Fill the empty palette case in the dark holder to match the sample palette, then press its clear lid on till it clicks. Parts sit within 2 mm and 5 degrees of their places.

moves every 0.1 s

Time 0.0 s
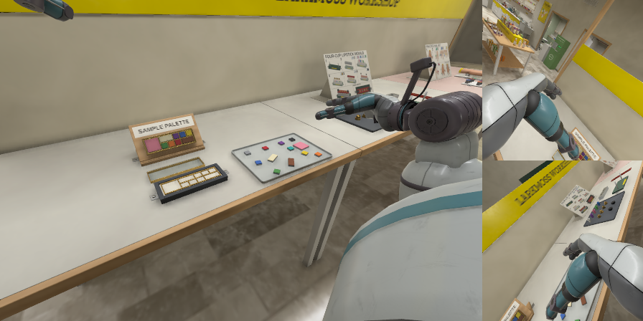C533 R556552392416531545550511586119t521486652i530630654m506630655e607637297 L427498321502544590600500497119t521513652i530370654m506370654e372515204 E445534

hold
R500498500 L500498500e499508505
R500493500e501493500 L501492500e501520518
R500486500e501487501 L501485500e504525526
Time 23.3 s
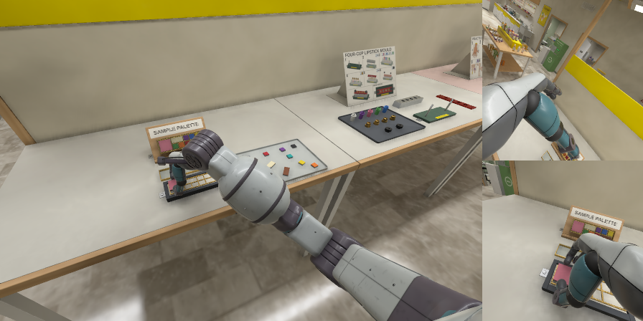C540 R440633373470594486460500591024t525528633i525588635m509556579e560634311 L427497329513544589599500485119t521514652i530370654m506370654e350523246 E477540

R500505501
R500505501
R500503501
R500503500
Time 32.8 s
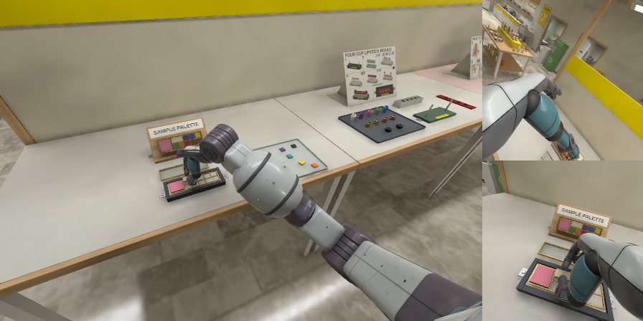C540 R450634382469594488462500593006t524537634i527572636m509555579e567632313 L427497329513544589599500485119t521514652i530370654m506370654e350523246 E477540

R500504501500503500500
R500505500
R500504500
R500503500
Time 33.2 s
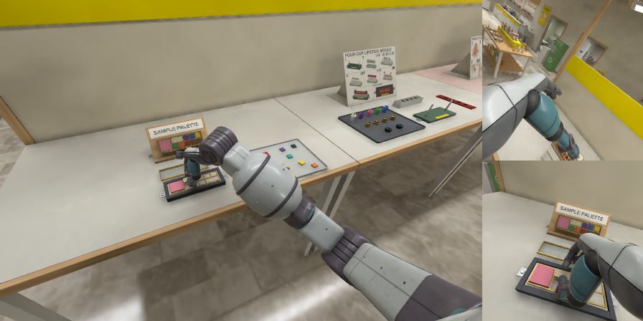C540 R450636383469594488465500594006t524537634i527572636m509555579e567633312 L427497329513544589599500485119t521514652i530370654m506370654e350523246 E477540

R500503500
R500503500
R500503500
R500502500
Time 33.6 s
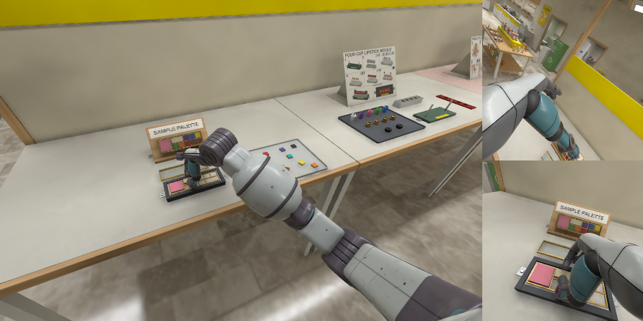C540 R450637383469594488465500594006t524537634i527572636m509555579e567633312 L427497329513544589599500485119t521514652i530370654m506370654e350523246 E477540

R500500500
hold
hold
hold
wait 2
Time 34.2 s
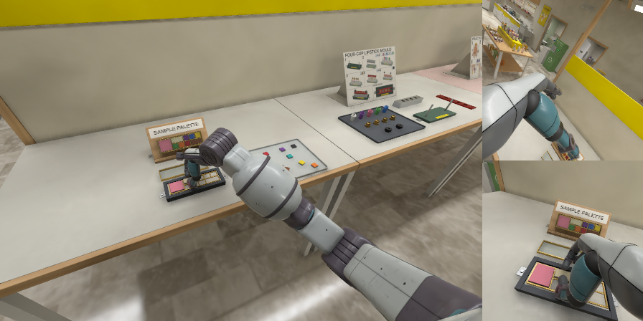C540 R450636383469594488465500594006t524537634i527572636m509555579e567633312 L427497329513544589599500485119t521514652i530370654m506370654e350523246 E477540

Rt501506498m500501499
R500501500t500503499i500497498
R500502500t500500499i500501500m500499500
Rt500499500m500499501
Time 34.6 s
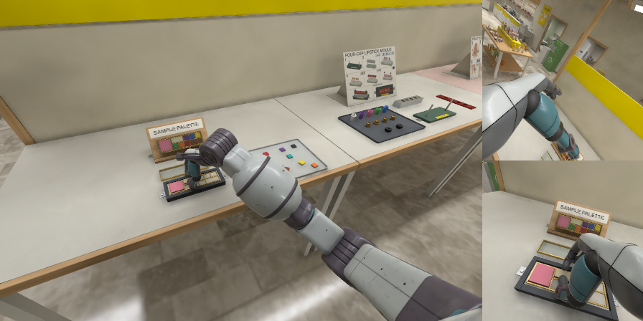C540 R450637383469594488465500594007t524537633i527573636m509555579e567633311 L427497329513544589599500485119t521514652i530370654m506370654e350523246 E477540

R500500500i500501500
R501495500t500498500i500502500m500500502
R502490500t500496500i499507500m500499507
R507483500502501501500t500493500i499510499m500499509
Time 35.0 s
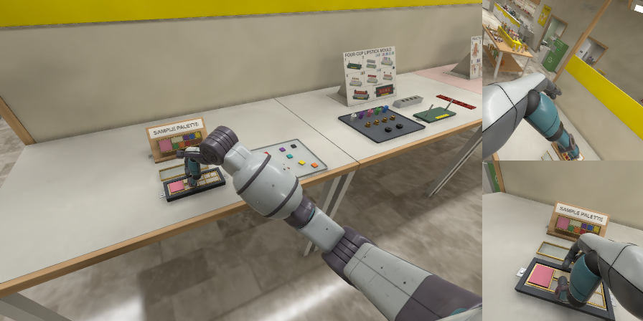C540 R450634383469594489465499594012t524534633i526578636m509554584e567633312 L427497329513544589599500485119t521514652i530370654m506370654e350523246 E477540

R515478499504503502500t500495500i499508499m500499509
R532481498507508505500t500499500m500500506
R547488497510513507500t500502500
R555495497508517506500m500501502
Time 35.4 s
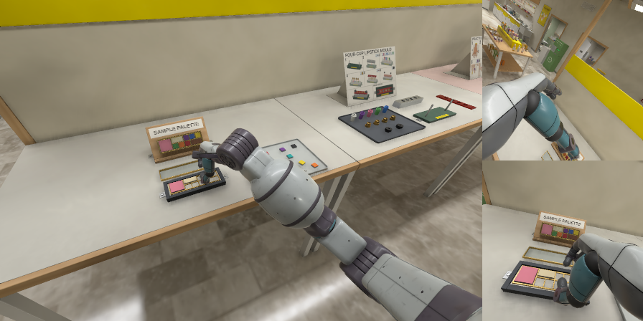C540 R465627383461592504479487597017t524532633i526584635m509554592e578635306 L427498329514544589599500485119t521514652i530370654m506370654e350523246 E477540

R557498498504519503500
R558501500500520501500e530506474
R557502500499521501500e526504477
R557501500499522500500e522504478
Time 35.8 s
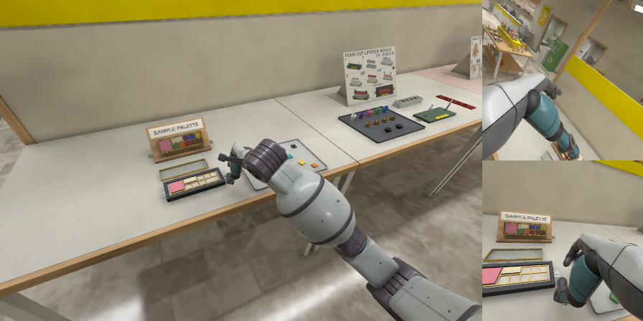C540 R489627383461591517508486599017t524532633i526584635m509555592e592639294 L427498329513544589599500485119t521514652i530370654m506370654e350523246 E477540

R558501499498522500500e519504479
R558500500497521499500e518502483
R557502500496520498500e516500487
R551506501492517497500e512498495
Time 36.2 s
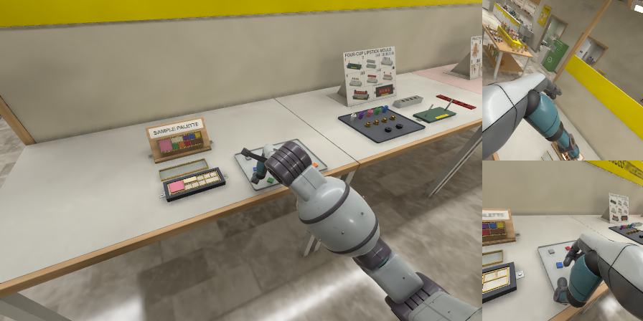C540 R513627384467592523537490593017t524532633i526584635m509555592e600640286 L427497329513544589599500485119t521514652i530370654m506370654e350523246 E477540

R542512502488513497500e508496501
R528517503490507497500e504497501
R515519502493504497500e503499498
R506514500e501500498
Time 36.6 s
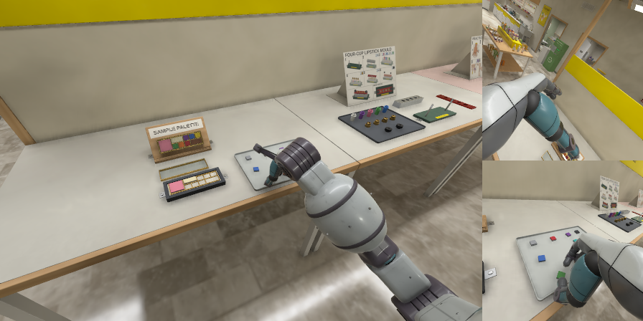C540 R524634384472595514545500589017t524532633i526584635m509555593e603639285 L427497329513544589599500485119t521514652i530370654m506370654e350523246 E477540

R502506500
hold
hold
hold
R499507503500499500500t500503500i500497500
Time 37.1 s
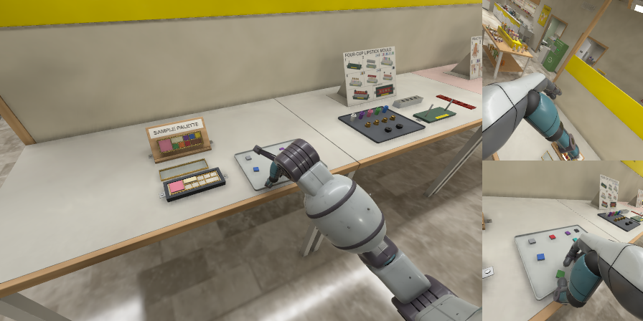C540 R524635384472595514546500589017t524532633i526584635m509555593e603639284 L427498329513544589599500485119t521514652i530370654m506370654e350523246 E477540

R498514506t500505500i500495500
R498514506
R498509505i501495500
Ri501495500
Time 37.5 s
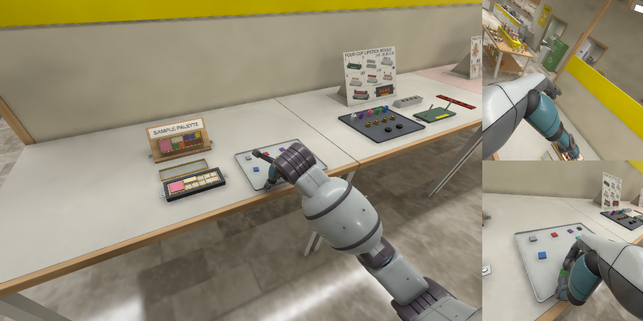C540 R523640386472595514545500589009t524537634i526578635m509555593e602640283 L427498329513544589599500485119t521514652i530370654m506370654e350523246 E477540

Rt500501500i501495500
Rt500502500i501495500
Rt500503500i500495500
Rt500500499i500499499
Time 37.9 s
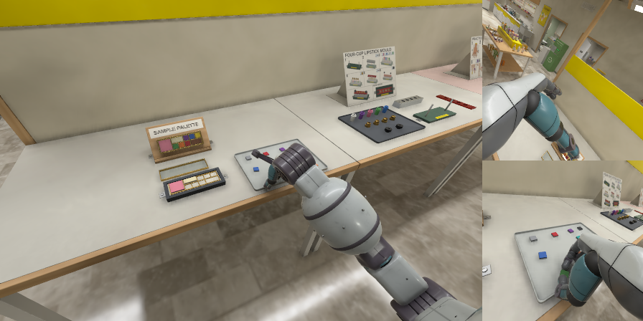C540 R523640386472595514545500589006t524538634i527573636m509555593e602640283 L427498329513544589599500485119t521514652i530370654m506370654e350523246 E477540

Rt500502498i500498498m500500499
Rt500505497i501496497m500499496
R500496500i501495498
R499490500t500507498i501494498m500500496
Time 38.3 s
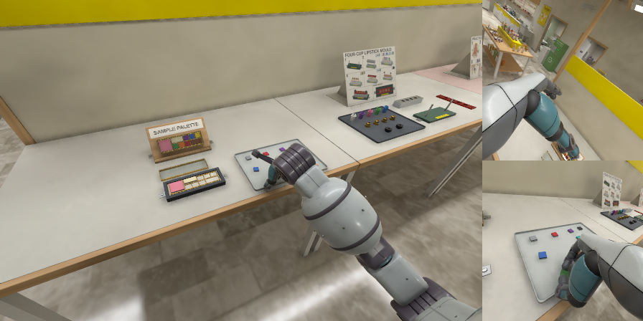C540 R523640386472595514545500589005t524538633i527573635m509554589e602640284 L427498329513544589599500485119t521514652i530370654m506370654e350523246 E477540

R495482499501499500500m500500496
R488477498503497501500m500500496
R472478495508492502500i501494497m500500496
R458484493511487502500e495502502
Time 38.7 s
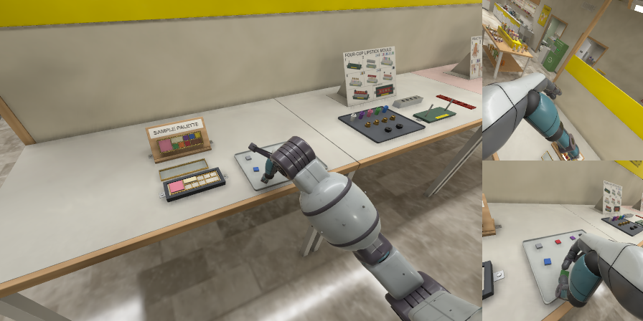C540 R517631385470594518540496592005t523538634i527573636m509554584e600640286 L427498329513544589599500485119t521514652i530370654m506370654e350523246 E477540

R449492492510483502500m500500496e493502504
R445498492506481501500e489500508
R442500493503479500500e486499514
R442500494502478500500t502506498m500501498e484496518
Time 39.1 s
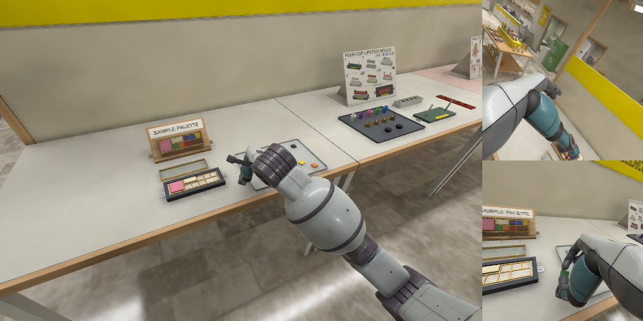C540 R495629382465592518514486598005t523538634i527573636m509554581e595640291 L427497329513544589599500485119t521514652i530370654m506370654e350523246 E477540

R442501493501477500500
R442499493501477500500
R442500493500478499500
R443501493499479498500
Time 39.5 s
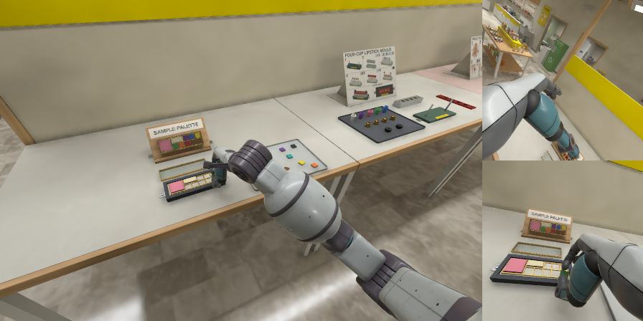C540 R470629378463592507482485597006t524538634i527573636m509555579e585638300 L427498329513544589599500485119t521514652i530370654m506370654e350523246 E477540

R447502495495482497500
R454504496491486495500e465487529
R467508498491491495500e471489523
R480512499493495496500
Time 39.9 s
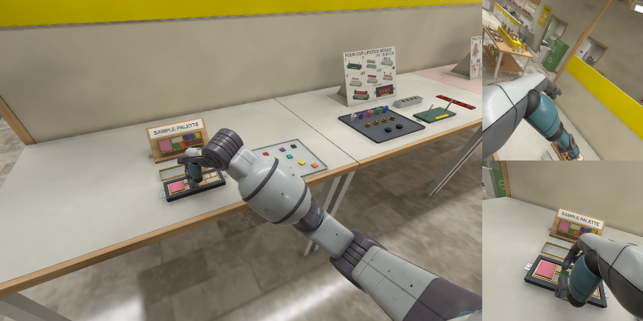C540 R452631376469595491462496592006t525538634i527573636m509555579e571633311 L427498329513544589599500485119t521514652i530370654m506370654e351523246 E477540

R491510499496498498500
R498504500
hold
hold
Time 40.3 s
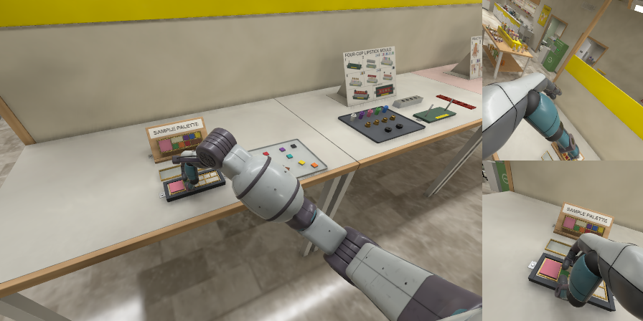C540 R449634375471595488460500592006t524538634i527573636m509555579e569633312 L427497329513544589599500485119t521514652i530370654m506370654e350523246 E477540

hold
hold
R500502500500498500500
R501504500500496500500
R501505500
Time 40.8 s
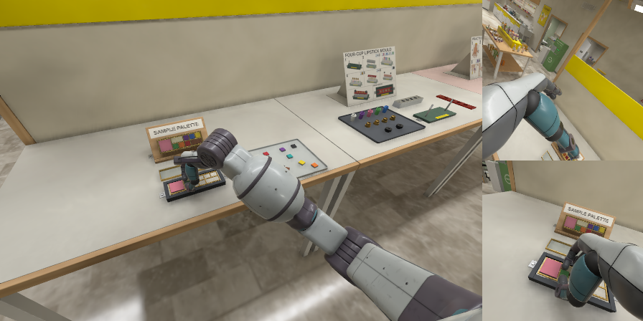C540 R450634375472595487458500591006t524538634i527573636m509555579e569633312 L427497329513544589599500485119t521514652i530370654m506370654e350523246 E477540

hold
R500502499
R500502499
R500503500
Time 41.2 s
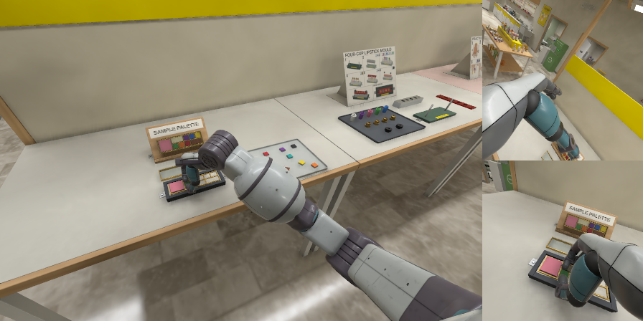C540 R450636375472595487457500590006t524538634i527573636m509555579e570633311 L427497329513544589599500485119t521514652i530370654m506370654e350523246 E477540

R500502501
R500502500
R500502500
R500500500
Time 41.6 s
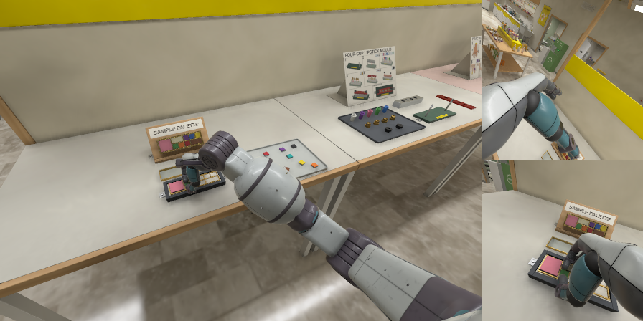C540 R450636375472595487457500590006t525538634i527573636m509555579e570633311 L427497329513544589599500485119t521514652i530370654m506370654e350523246 E477540

hold
hold
hold
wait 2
Rt500506497
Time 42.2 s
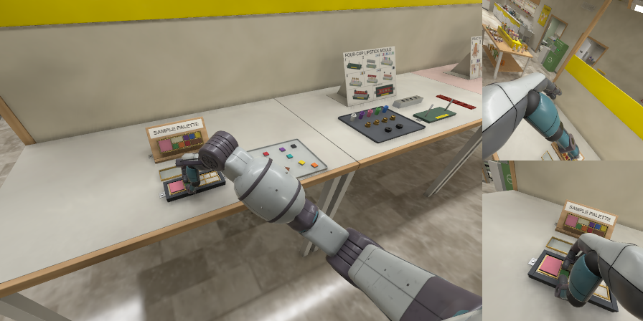C540 R450636375472595487457500590006t525538634i527573636m509555579e570633311 L427497329513544589599500485119t521514652i530370654m506370654e350523246 E477540

R500499500t500503499i500498499
Rt500499500i500501500
R500499500
R500495500i500501500
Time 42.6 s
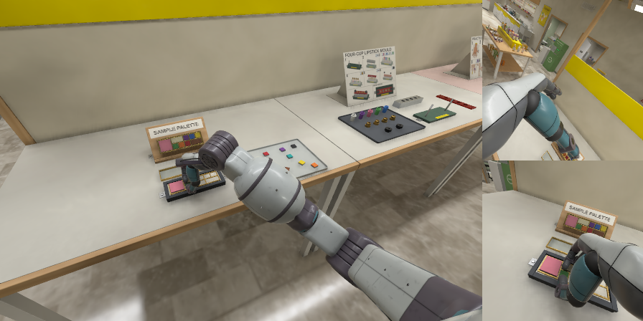C540 R450636375472595487457500590007t525537634i527574636m509555579e570633311 L427497329513544589599500485119t521514652i530370654m506370654e350523246 E477540

R502490500t500498500i500504500m500499503
R510483502501500501500t500495500i499507500m500499507
R521480505503499502500t500493501i499509500m500499509
R537482508506499504500t500496500m500500508
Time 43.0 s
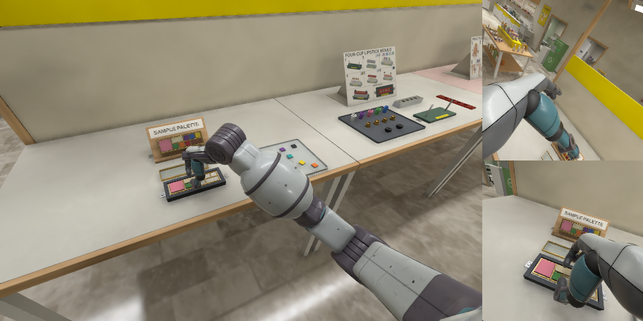C540 R456628377470595490457496590016t525532634i526582636m509554587e574632312 L427498329513544589599500485119t521514652i530370654m506370654e351523246 E477540

R551488511508499505500t499500499m500500506
R560494513508498504500m500501504
R562497514507498503500
R562500515504498501500
